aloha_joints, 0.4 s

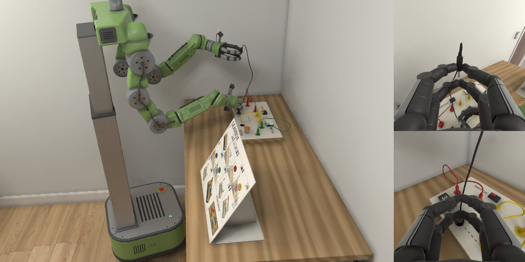R joints -1 -12 27 94 54 -66 68, 605 -65 94, 73 50 -46, 58 -82 2, 0, tips 18 -3 145, 18 6 147, -18 7 145, -18 -2 145. L joints -8 -18 73 73 67 -71 74, 610 -37 359, 66 -73 -17, -74 -67 0, 6, tips 18 11 147, 18 -11 146, -18 -6 146, -18 5 146. Torso joints 681. Base. Camera -102 -1689 980, 23 83 -51, 95 -30 -5
[-0.139, -0.313, 1.280, 1.266, 1.161, -1.244, 1.290, 0.05, 0.018, 0.011, 0.147, 0.018, -0.011, 0.146, -0.018, -0.006, 0.146, -0.018, 0.005, 0.146, -0.018, -0.212, 0.464, 1.637, 0.943, -1.151, 1.179, 0.00, 0.018, -0.003, 0.145, 0.018, 0.006, 0.147, -0.018, 0.007, 0.145, -0.018, -0.002, 0.145, 0.681, 0.000, 0.000, 0.000]

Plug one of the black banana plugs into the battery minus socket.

[-0.139, -0.305, 1.278, 1.258, 1.161, -1.244, 1.291, 0.00, 0.018, -0.001, 0.142, 0.019, 0.004, 0.138, -0.018, 0.009, 0.138, -0.018, -0.010, 0.138, -0.017, -0.203, 0.444, 1.609, 0.942, -1.139, 1.160, 0.00, 0.018, 0.034, 0.115, 0.018, -0.045, 0.097, -0.018, -0.042, 0.100, -0.018, 0.045, 0.098, 0.680, 0.000, 0.000, 0.000]
